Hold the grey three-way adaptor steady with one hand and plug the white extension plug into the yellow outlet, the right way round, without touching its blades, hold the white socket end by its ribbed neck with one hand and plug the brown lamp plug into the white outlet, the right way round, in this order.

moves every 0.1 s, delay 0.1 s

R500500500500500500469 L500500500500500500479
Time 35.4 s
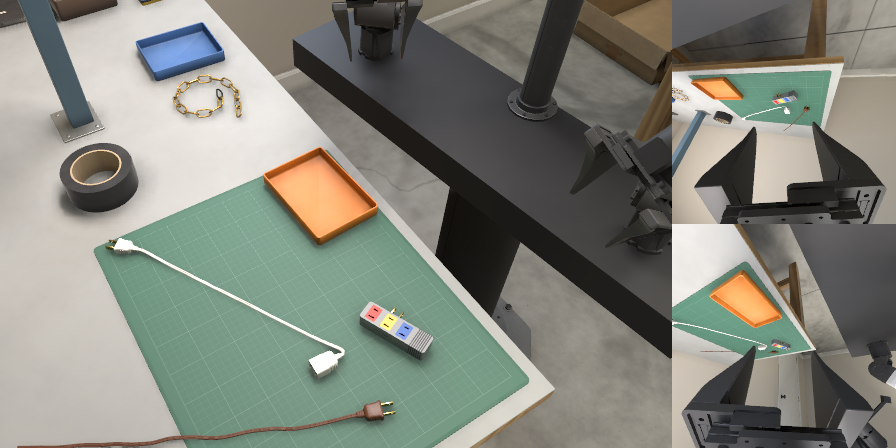C551 R516643453504578438600494499075 L578643371436575484541516410075

R492502495501499503500 L497504498500502499500
R480505488502497509500 L492510496500506498500
R467509479503494515500 L485514494499510498500
R457512472504492519500 L479517493499513497500
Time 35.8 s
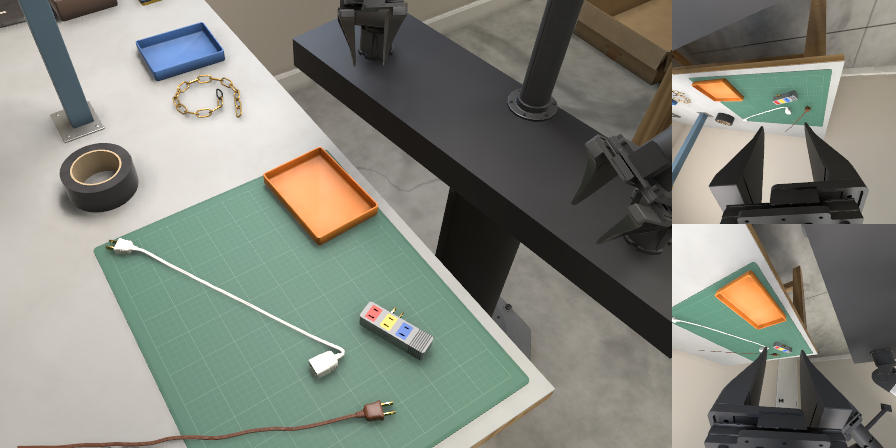C551 R513645451502580440600499501044 L576644370436576486538516409054

R452514469505490520500 L477517492498515497500
R451514470507489521500 L477518492498515497500
R451514471509489521500 L477516491498515498500
R451514470510489520500 L475513491497515500500
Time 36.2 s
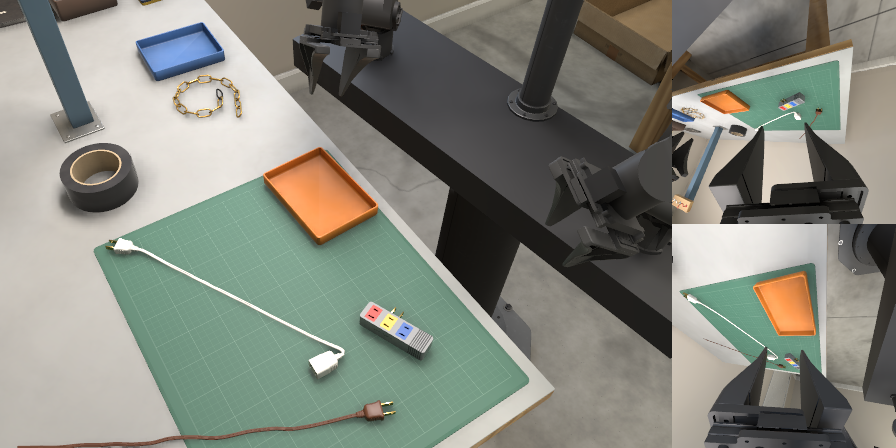C551 R494652440486584447595526518044 L567651367438578497520512403054

R451515470511489519500 L474511490497515500500
R450515470512488518500 L472510489496516501500
R450516471513488518500 L472511488497516501500
R450516472514488517500 L473513490497516500500
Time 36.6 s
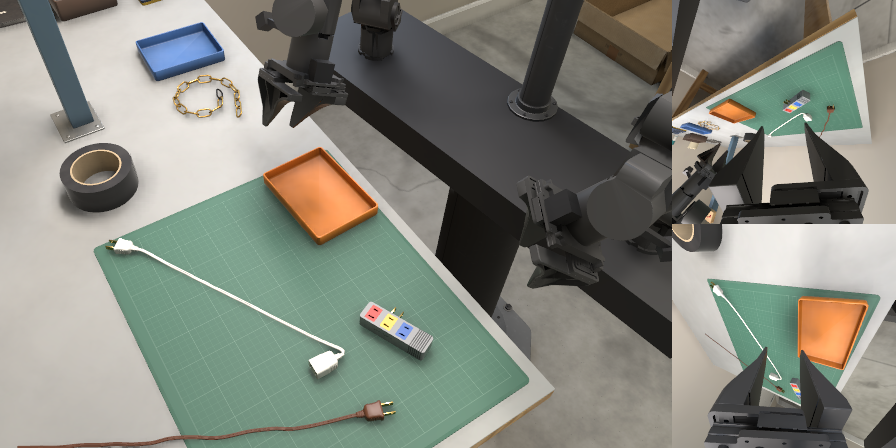C551 R476658429473586457581544538044 L558656363439579506500508400054

R452516474516487516500 L474514491498515500500
R453517474517487514500 L474515491498515501500
R454518474518487513500 L474515490498515501500
R454519475519487512500 L474515489498516501500
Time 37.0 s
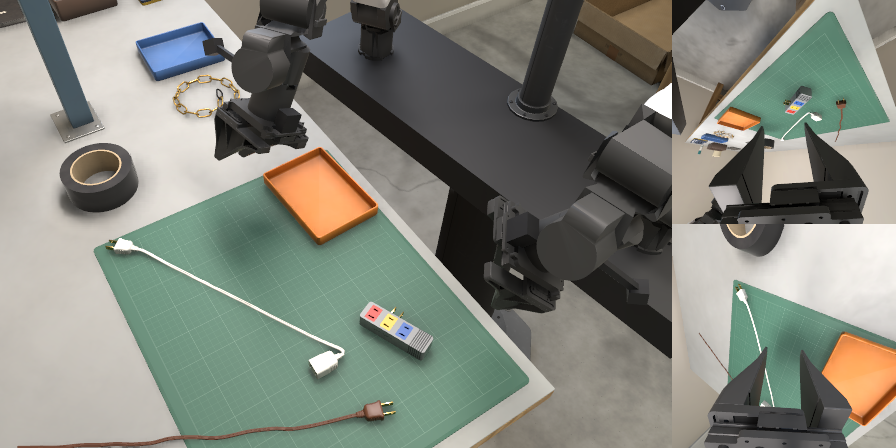C551 R460664420463587468565549558044 L550662360441579515483506402054

R454520476520487512500 L473515489498516502500
R454520476520487511500 L474515490498515502500
R454521476521487510500 L475516493499515501500
R454521477522487508500 L477516494500515501500
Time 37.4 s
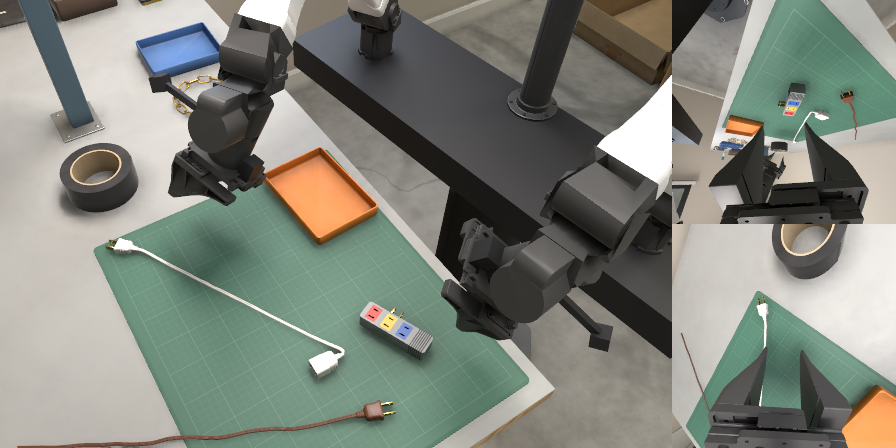C551 R441671408452586483543540581044 L539669355444579525461502408054

R457520480521488507500 L479515494500514501500
R462517483519490505500 L482513495500512501500
R471515488515492503500 L485510496500510501500
R479513492512494502500 L488507498500507500500
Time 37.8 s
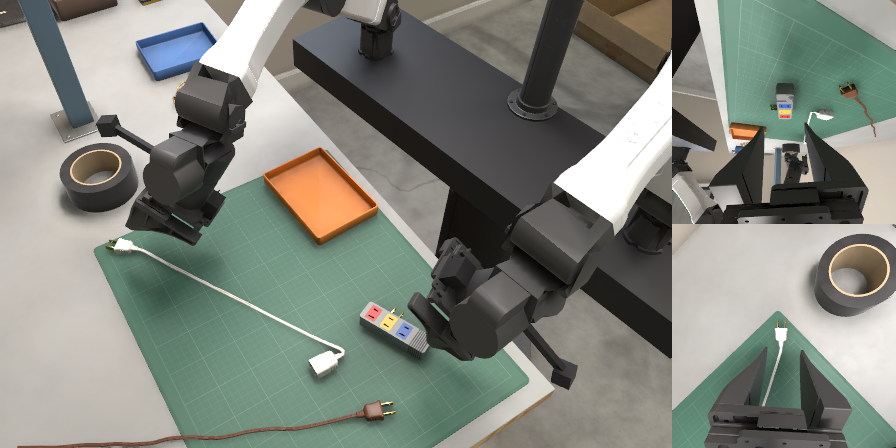C551 R425676399446584496526521594044 L532674353448579533446501416054

R487511498508497501500 L492505499501505500500
hold
R497506502503500500500
hold
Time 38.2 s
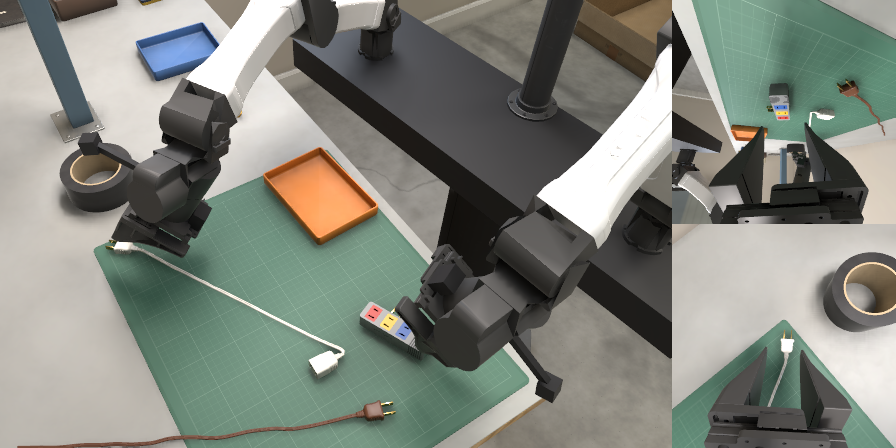C551 R422678397445584499522515596044 L530676352450579536442500419054

L498501501
hold
R495510502 L498510503499500500500
R490518501 L499525507496500499500
R487524501501501501500 L500538510495500499500
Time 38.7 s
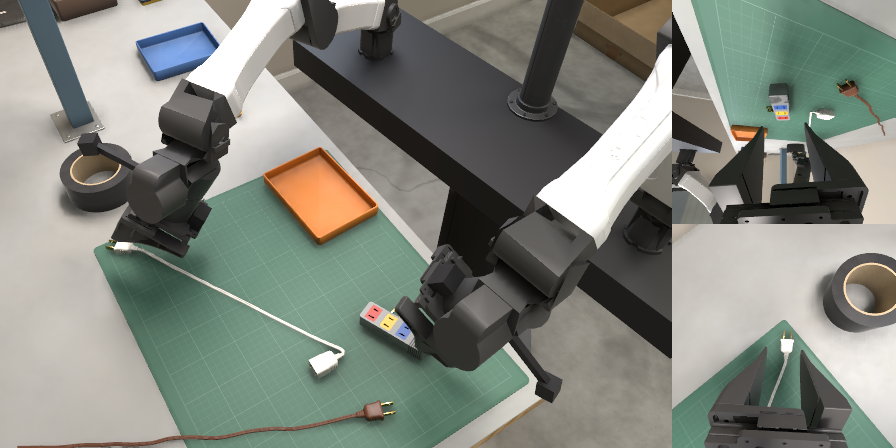C551 R421678397445583500522515596044 L530676352450579536442500419054

R486527502501501501500 L500541510495500499500
R489525504502501500500 L499534507496499499500
R494523506503501500500 L500523503
R498519505 L501516502
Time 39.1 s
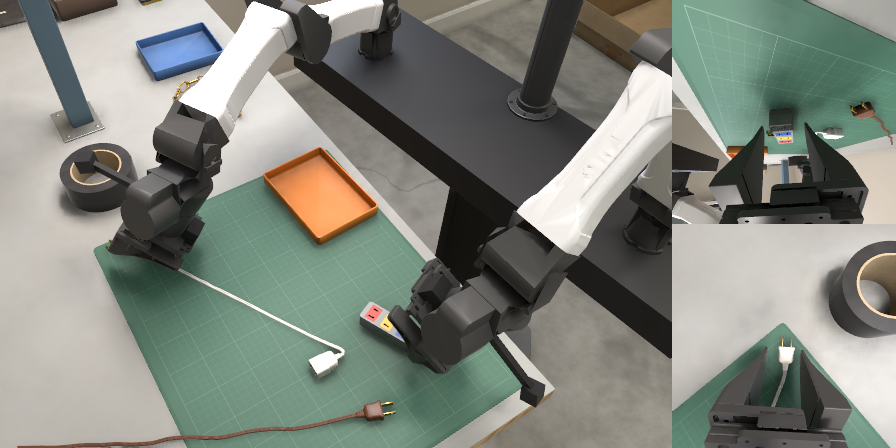C551 R418686398445583501522514596044 L528688355449581530442494419054

R499516504502500500500 L502513503
R499515504 L503512502500500498500
R499515503 L503509502
L503507502
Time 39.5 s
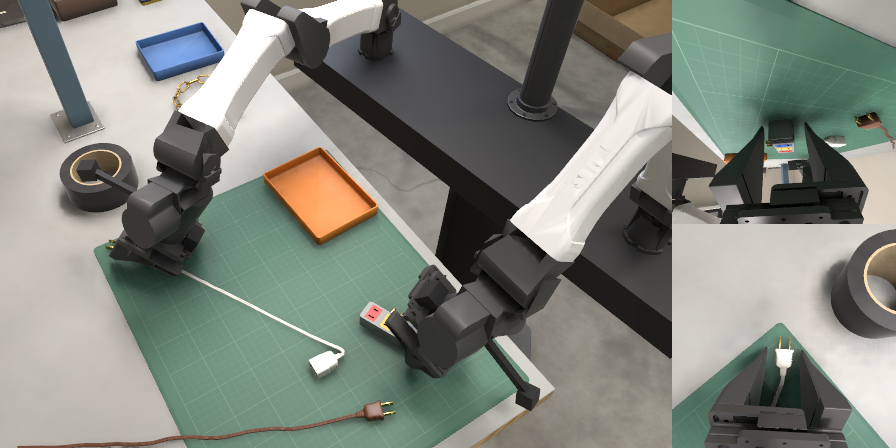C551 R417691398445583502523513596044 L528692355449581529442493419054

R499515503 L503506502
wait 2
R501505501501500500500 L503506502500500499460
R503496500 L503506502500500499460
R502495500500501501500 L503506503501500498460
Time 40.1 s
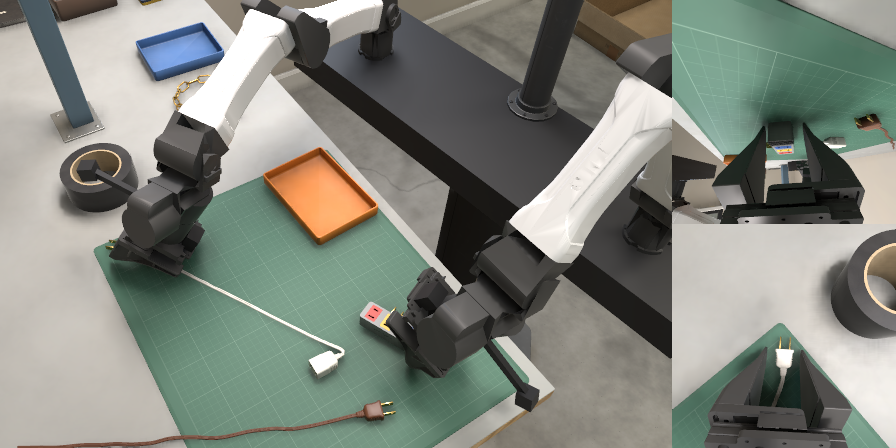C551 R417690398445583502523513597044 L528693355449581529442492419050

R503497499 L503507502500500498470
R503505499500500501500
R503514501501500500500
R503515501501500499500
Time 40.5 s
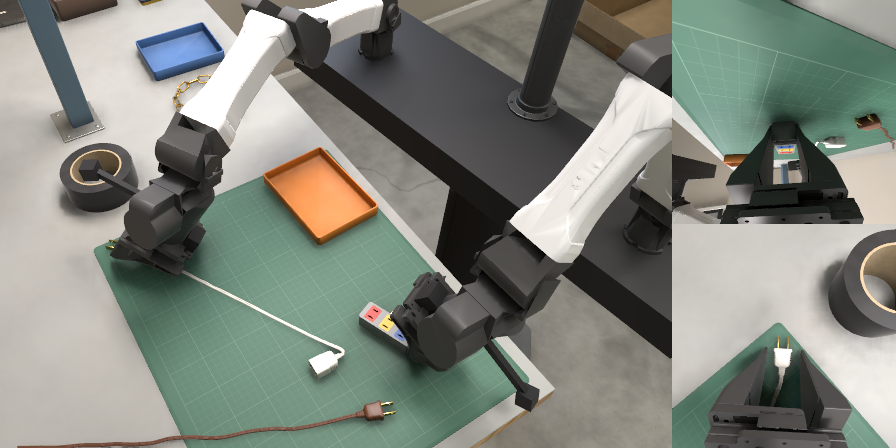C551 R418691398444583503523513596044 L528693355449581529442492419030

hold
hold
R500498498500500499500
R498485496499500500500
R500488496498499499500
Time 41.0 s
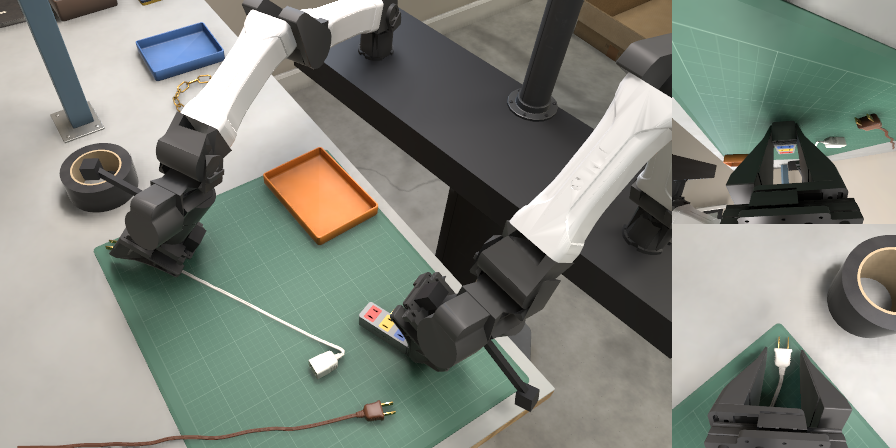C551 R417688398443582504524512596044 L528693355449581529442492419030

R506503497498497497500
R508516501500497496500
R504517503501499497500
R501500499500500500500 L500500500500500500500
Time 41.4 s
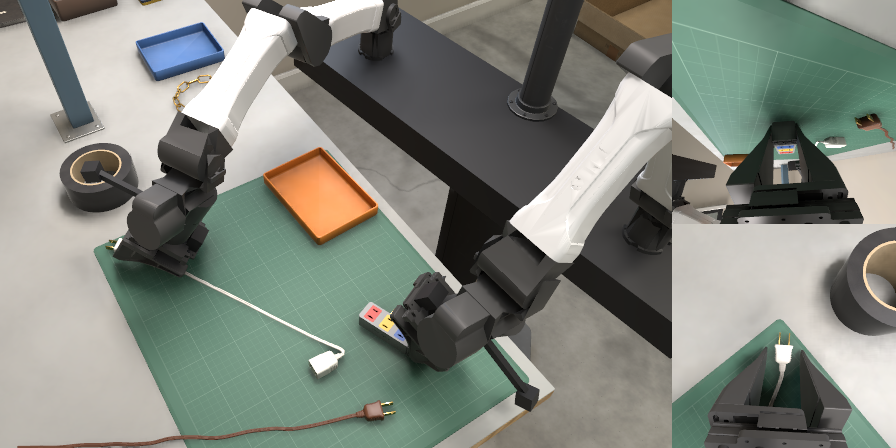C551 R418690398444583502522512597044 L528693355449581529442492419030

R501500499
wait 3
R500500500500500500460
R500500500500500500460
R500500499500500500460
hold
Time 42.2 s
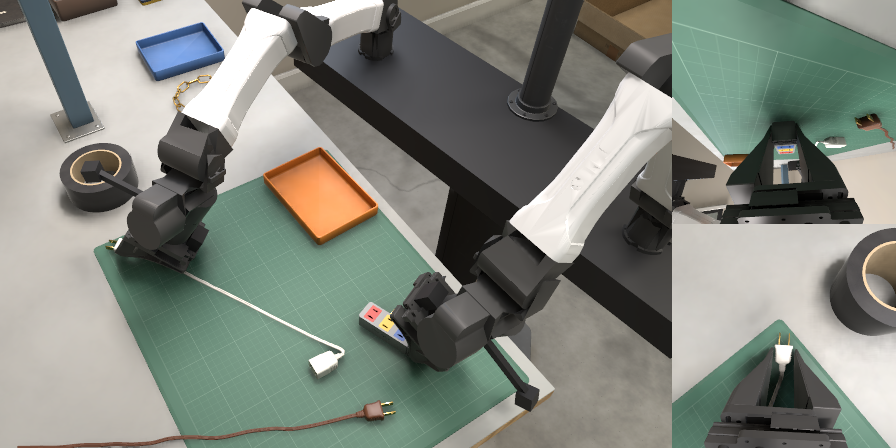C551 R419690398444583503522512597023 L528693355449581529443492419030

hold
hold
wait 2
R500483499499500500500 L489494504
R501468499498500499500 L479488509500500501500
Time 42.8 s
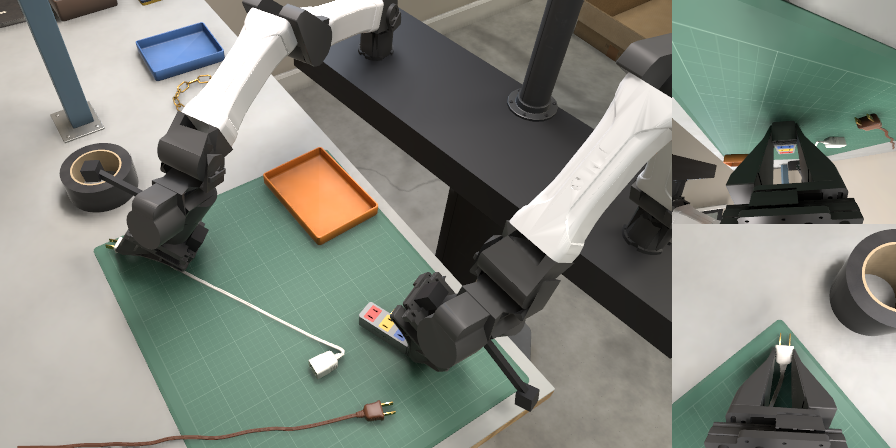C551 R419690398444583503522512597023 L528693355449581529443492419030

R507465501494501492500 L469486515499501501500
R513469501490502484500 L466489520
R518472502487503479500 L464493523499502501500
R519475503487504477500 L463496524500502501500
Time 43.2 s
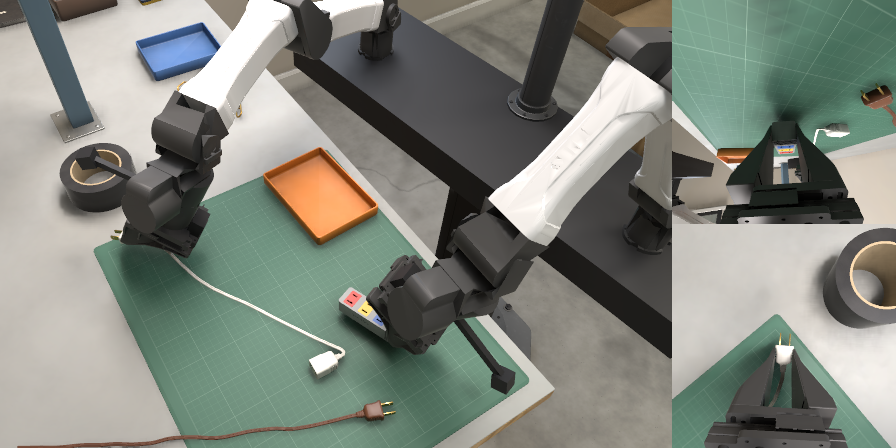C551 R422684399455589500524512596023 L518689360449581528442491419030

R520478506487505477500 L464498525500502500500
R520482508488505476500 L465498526500502499500
R523486510489506475500 L466498528500503499500
R524490512490506475500 L466498528500503500500
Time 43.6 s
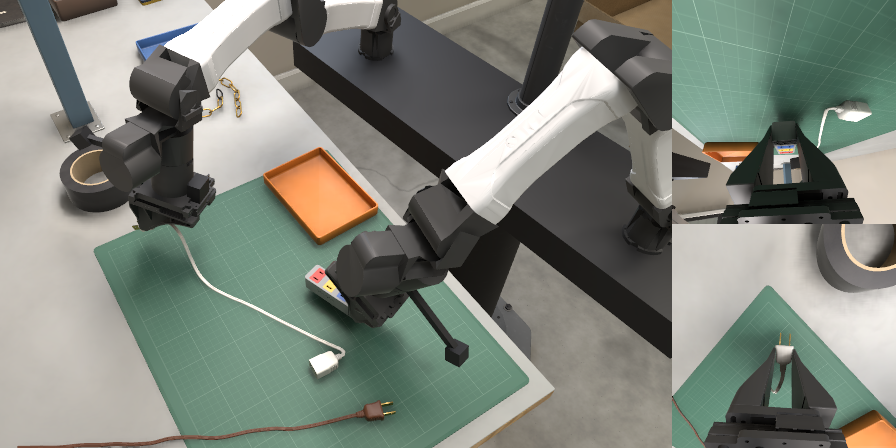C551 R430680401485598487534517592023 L505687370450581530440491421030

R523488511489507476500 L467499527500503500500
R522485511489507477500 L468500527
R521485509488508477500 L468500527500502500500
R520487508488508478500 L468500527500503500500
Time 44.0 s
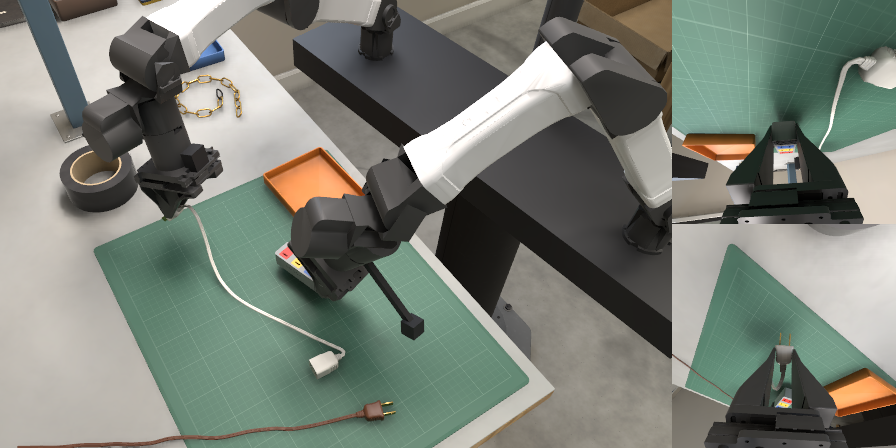C551 R440679406517595475547515587023 L493687381451581531437491423030

R522488508488508477500 L467499527500503500500
R523488508488508477500 L466499528500503500500
R524487508488508478500 L466502528500503500500
R524486508488509478500 L467505528501504500500
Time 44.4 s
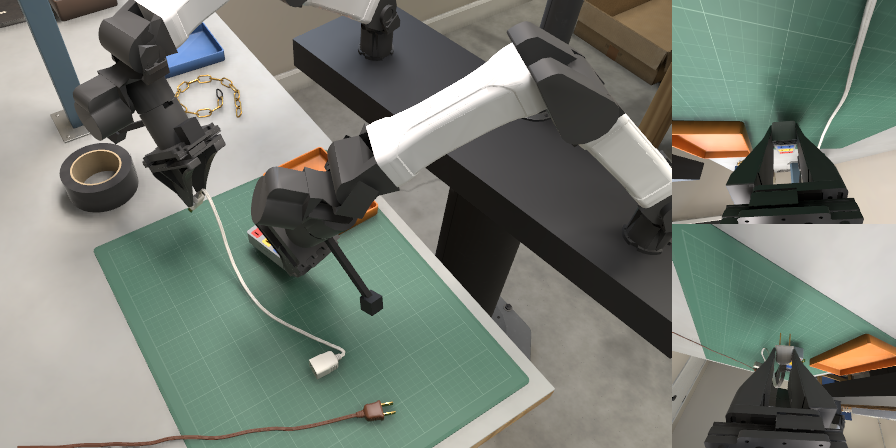C551 R449677409542581459559510580023 L481686391452581533434491426030

R521486507490508481500 L472508525501503500500
R518487506491507484500 L476509522501503500500
R514488504493505488500 L482511516
R510490503494504492500 L487512511
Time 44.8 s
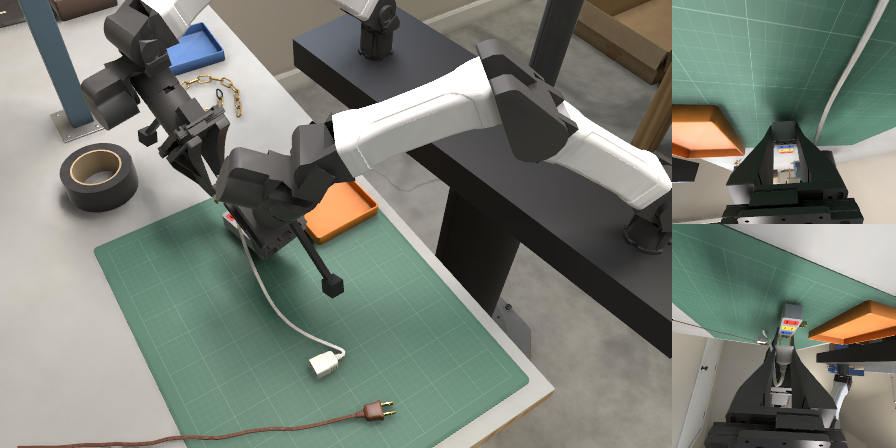C551 R458674412556562445568502573023 L470688400453581536431491428030

R505492501496502496500 L493510508500501500500
R502493500
L500509503500500499500
R499493499498501500500
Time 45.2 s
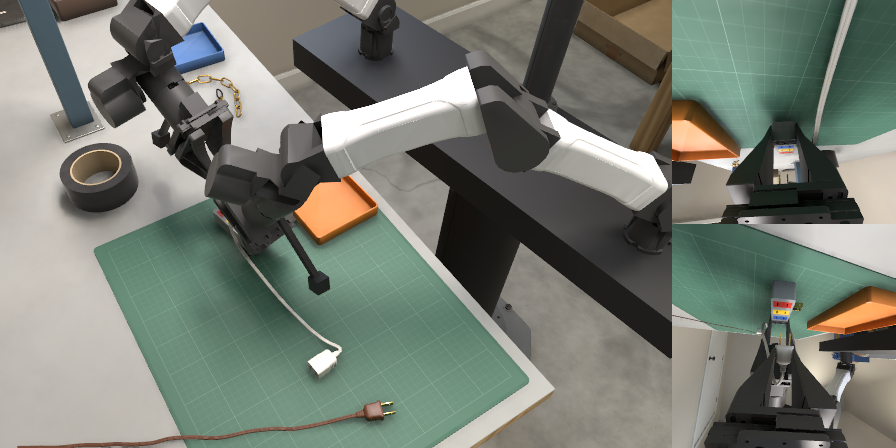C551 R461673412559555442570499571023 L467689402452580536430491429030

L501509502
hold
R500493500
R500494499
R501499496497502500500
R502505493496504500500
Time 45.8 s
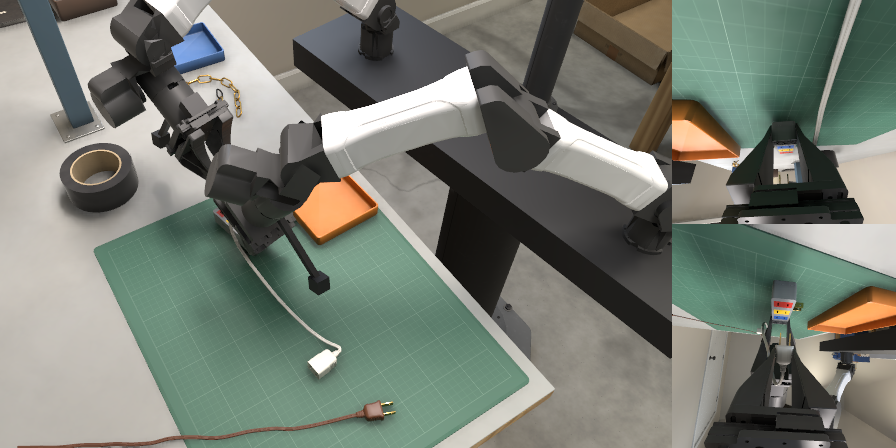C551 R461673412559555441570500571023 L467689402452580536430491429030

R503514494497503499500
R503519495499501498500
R503514495
R503511496
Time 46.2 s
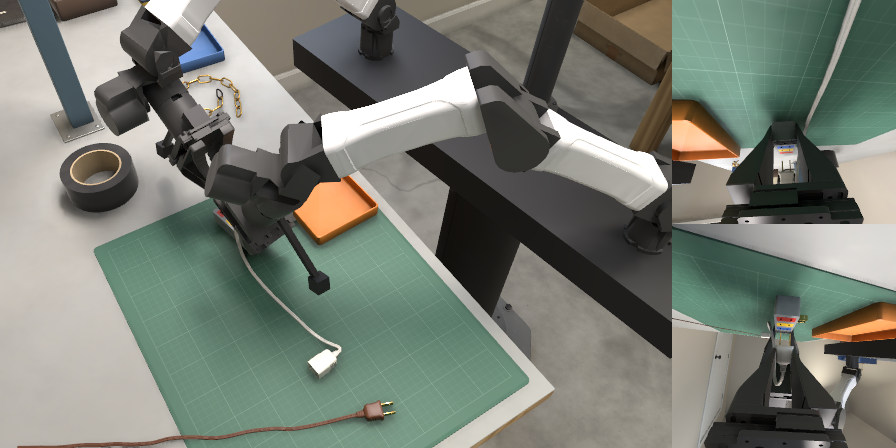C551 R460679410557554438573502569023 L467689402452580536430491429030

R504509497
R504508498501500497500
hold
hold
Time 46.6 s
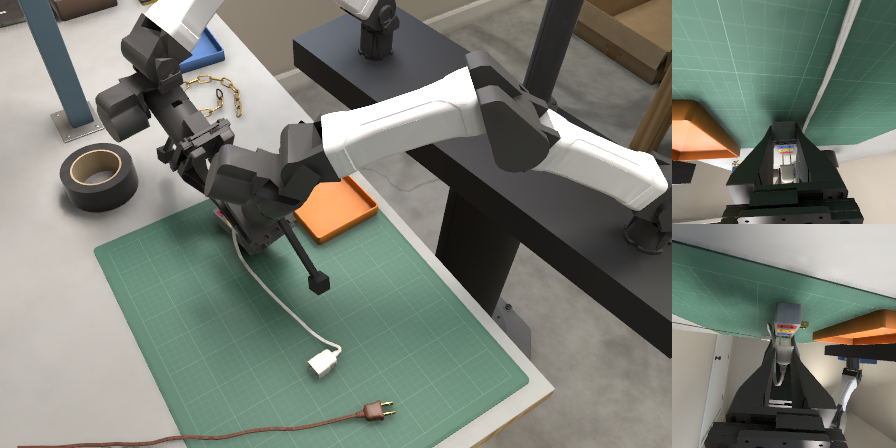C551 R460681410557554438573501568023 L467689402452580536430491429030

hold
R502504498
R502506499499500499500
R503507498
R505508498500499498500
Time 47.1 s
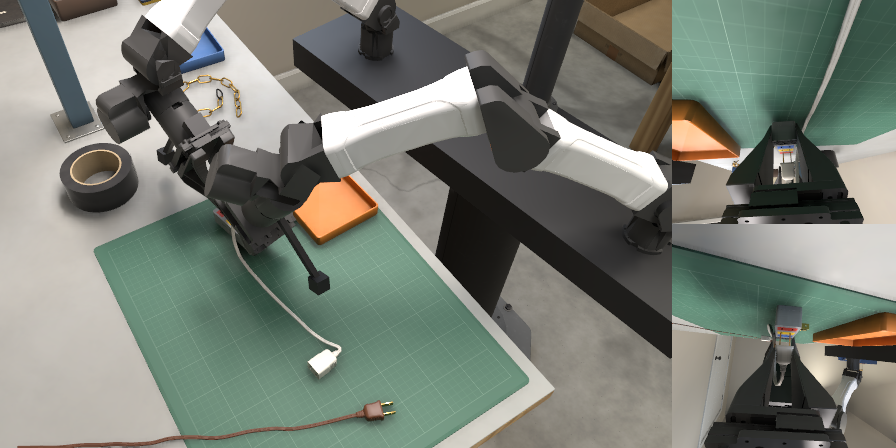C551 R460682410557554438573502568023 L467689402452580536430491429030

R505508499501500498500
R505509499
R506510498502499499500
R506512499
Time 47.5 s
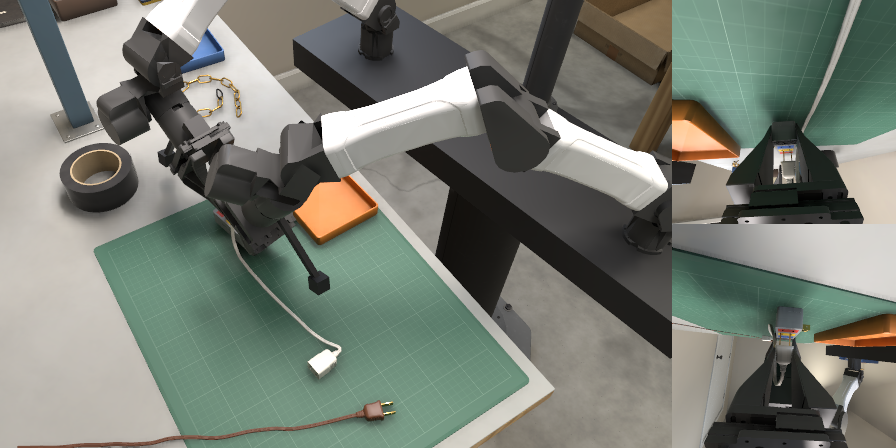C551 R460682409557553437573502568023 L467689402452580536430491429030

R506513499
R506513499
R505510499502499500500
R504508500
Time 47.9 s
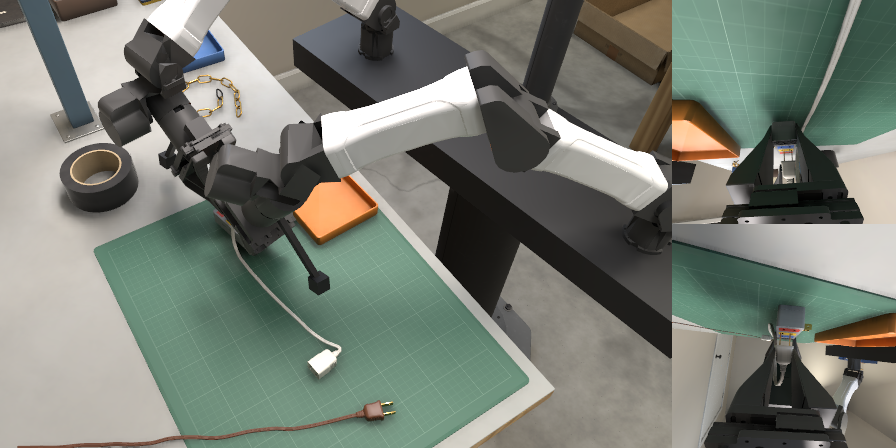C551 R461682408557553437573502568023 L467689402452580536430491429030

R504515504504500500500
R504521507506500499500
R504522508
R504522508
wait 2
R502514506505500499500
R501508504504500499500
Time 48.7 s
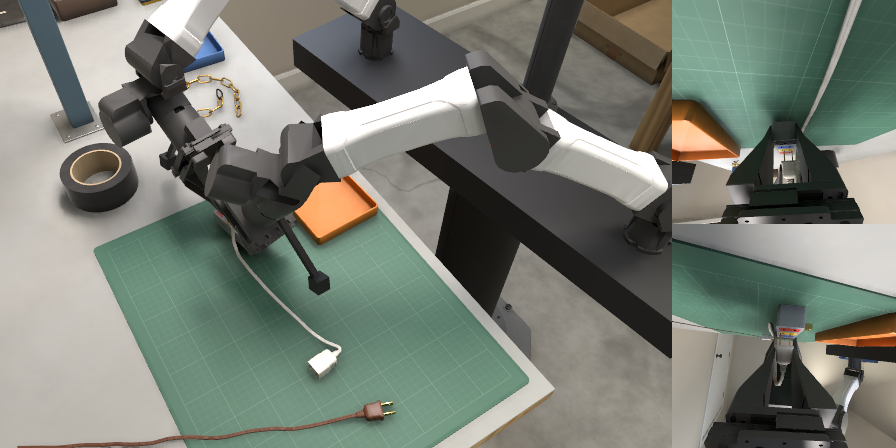C551 R461682408557552437573502568023 L467689402452580536430491429030

R502507503
R501507502
R500507501502500500500
R500507502
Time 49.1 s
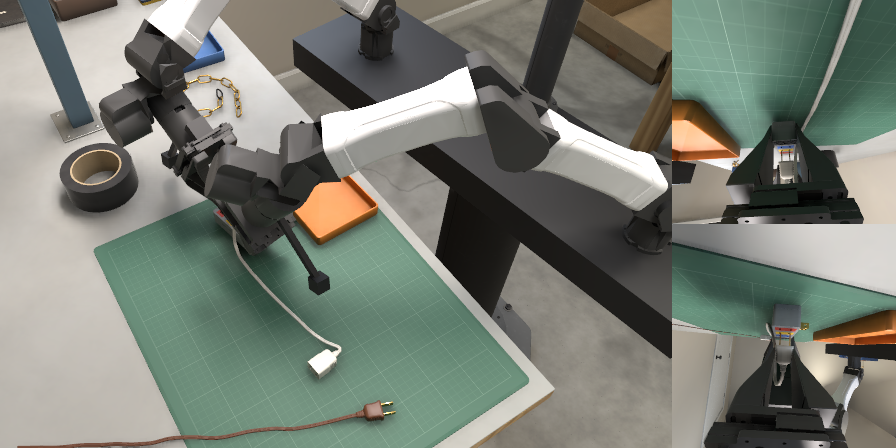C551 R462682409558552438573500568023 L467689402452580536430491429030

R499507502
R498507503502501500500
R497507503
hold
R501507500
R504507498501499501500
R504508499502498501500
R504509500
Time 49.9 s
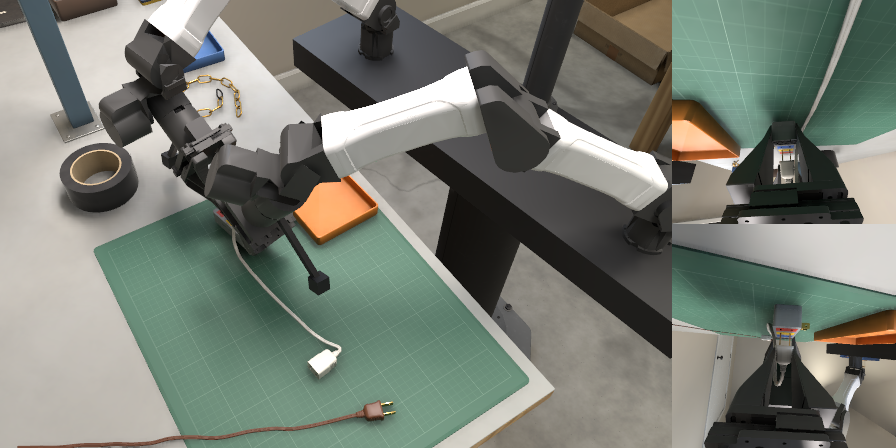C551 R462682408558552437574500568023 L467689403452580536430491429030

R503511502503499501500
R500514504504500501500
hold
R501514505
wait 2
R500530510509499503500
R498546516513498505500
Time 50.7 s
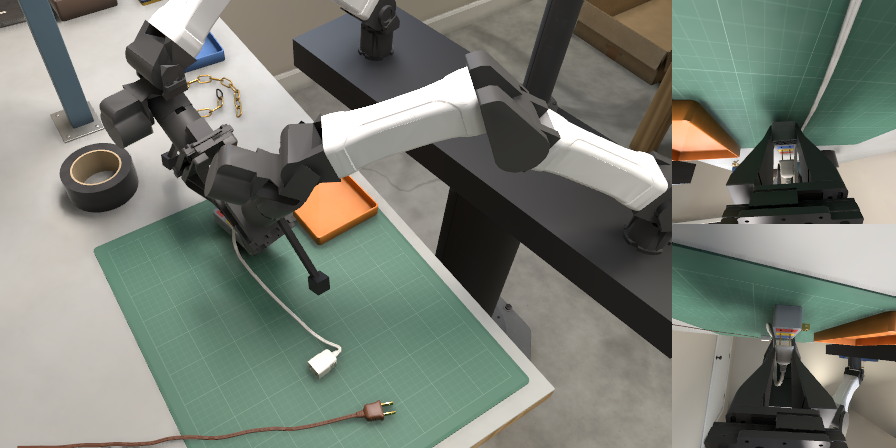C551 R462682408558553438573500568023 L467689403452580536430491429030

R498560526518498506500
R498576536524498508500
R498594547530498510500
R498605559535497511500
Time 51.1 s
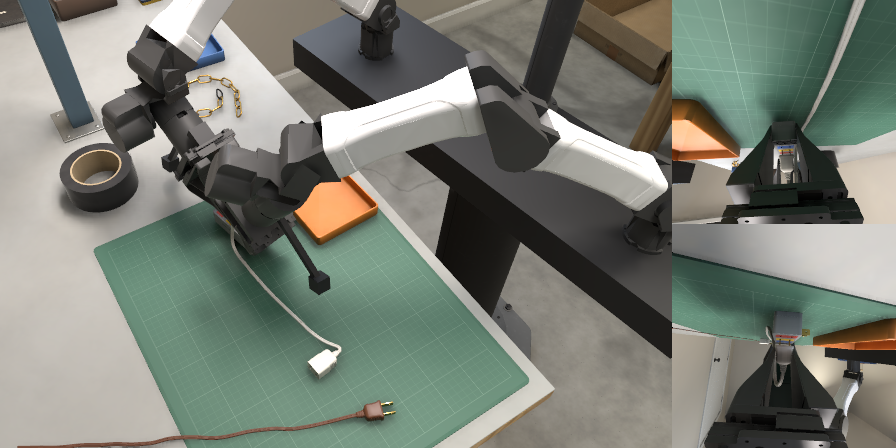C551 R462686409557556440572500569023 L467690403452580537430491429030

R499620571541496513500
R499625579545495513500
R497611568539497512500 L500505501
R497591551531498510500
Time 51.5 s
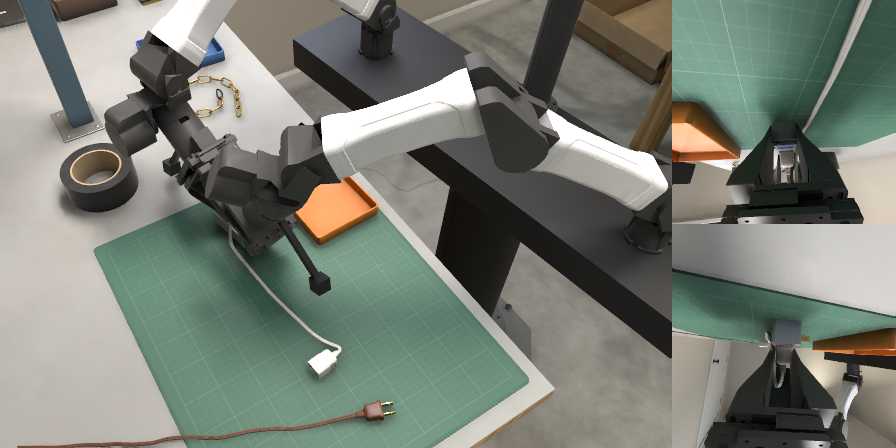C551 R462689409557557441572499569023 L467690403453580537430491429030

R497567535522499507500
R498548523514500504500
R499527510506499501500
R499510502501500500500
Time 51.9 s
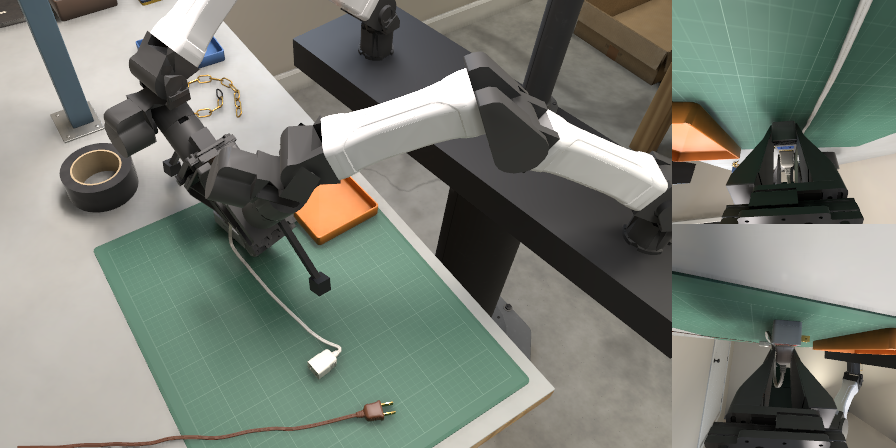C551 R462687409557554439573500569023 L467690403453580537430492429030

R500507500501499500500
R499508500
hold
R498508501501500501500
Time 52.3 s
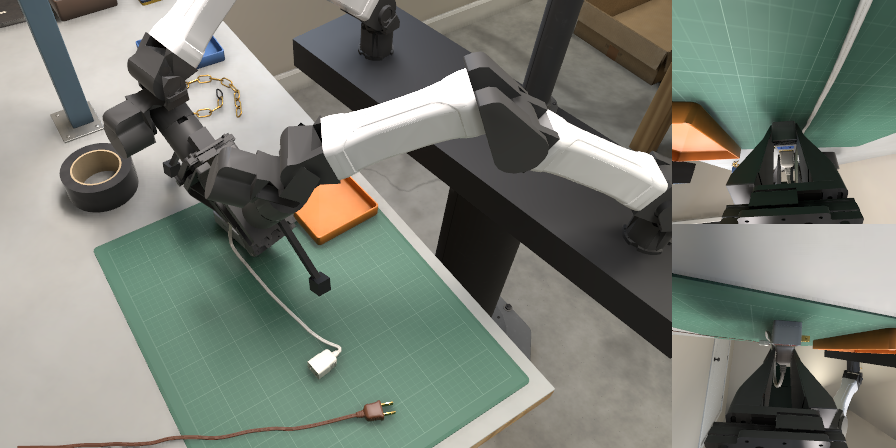C551 R462687408559553439572500569023 L467690403453580537430492429030

hold
hold
R500494496497500499500 L511519499498500494500
R500480491493500498500 L522532497496499488500
R501473488491500497500 L531542495495499484500
R501470487490500497500 L536546494495499482500
R500482492494500498500 L521528497497499490500
R499495497498500500500 L504509500499500498500
R499498498499500500500 L501505500499501500500
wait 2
R499493497499500500523 L498494499499500501515
R498489497498500500500 L495484498499500503500
L495483500499500503500
R499491497
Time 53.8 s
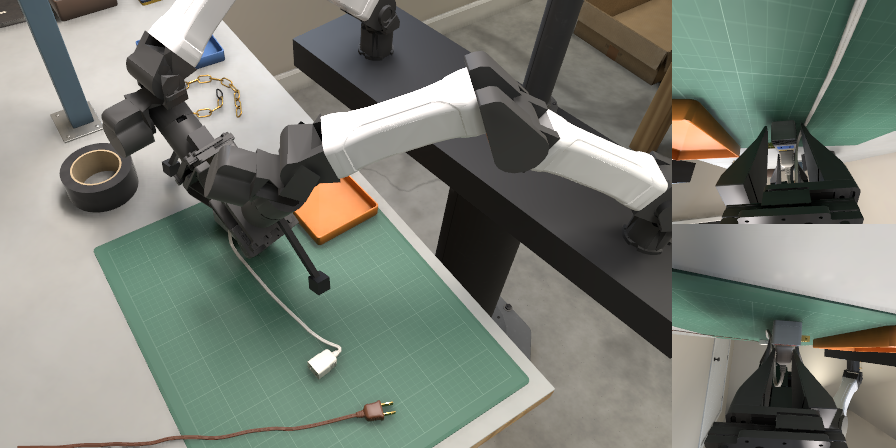C551 R462686408558553438573500569023 L467689402452580537431491429045

R498492497498500501500 L495486499
R497492497 L494486499500500504500
L495486500
hold
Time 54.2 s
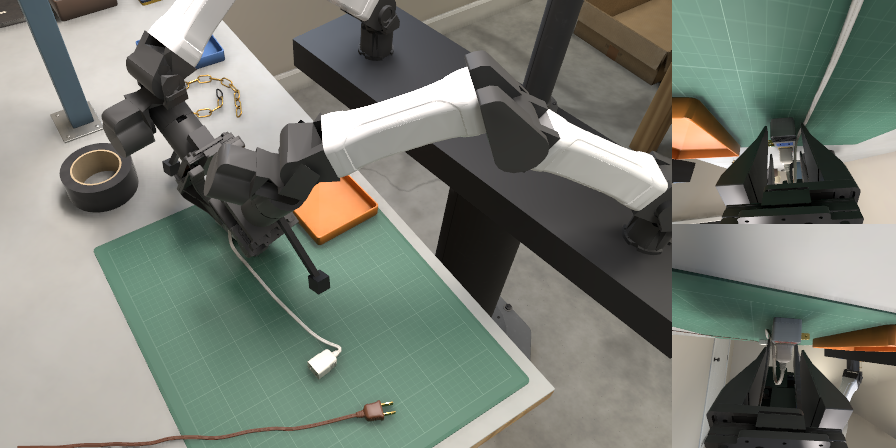C551 R462686408559553439573500569046 L466689402452580536431491428045

hold
hold
R491481503 L502486499500500501500
R485469510 L506479496500500500500
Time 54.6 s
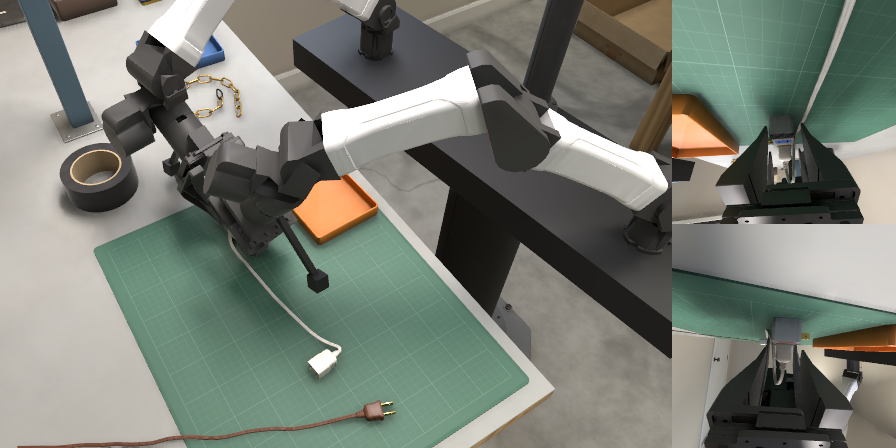C551 R462686408558553438573500569046 L466688402451579536431490429045

R481457515499501502500 L506470490500498499500
R485451513502502502500 L505467482499494499500
R501450499510503504500 L506479472499490497500
R518454484517505505500 L510493466498487494500
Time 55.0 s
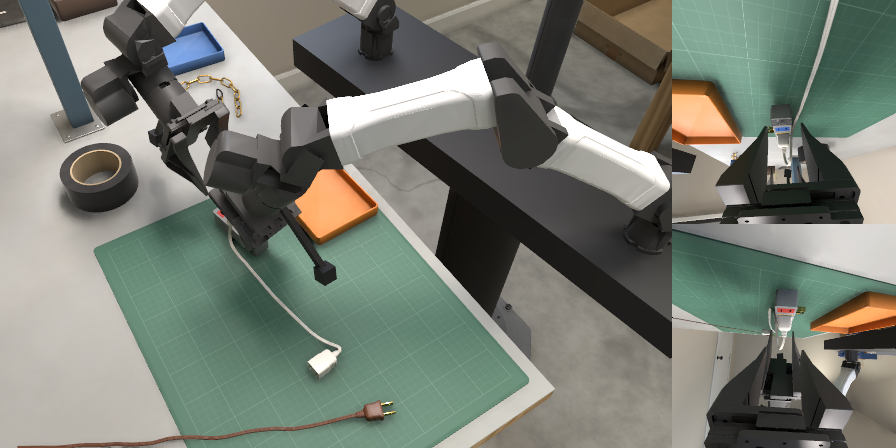C551 R457672414558555440574497568046 L469681398452581534434492425045

R529463475521507506500 L515496463498485492500
R532471473522510506500 L518494464498485493500
R526475475521514508500 L522496465499485493500
R520478474519518509500 L525496466499485493500
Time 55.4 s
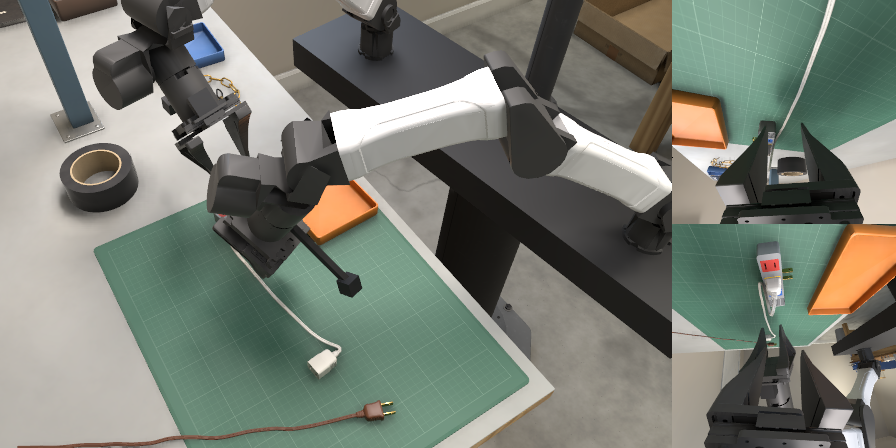C551 R466661406549572451580485558046 L474681386456586525446496416045

R516488473517521510500 L526496466499485492500
R515497473514524510500 L526495467499486493500
R515501474510526510500 L526495467498486493500
R516502475506527510500 L528495468498486493500
